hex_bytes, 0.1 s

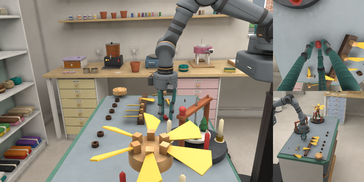R 111 410 820, 0 100 1, -68 0 -73, 36. Base. Camera 1256, -1 33 94, 100 4 0

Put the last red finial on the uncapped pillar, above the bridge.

800800800800800800FFD800800800
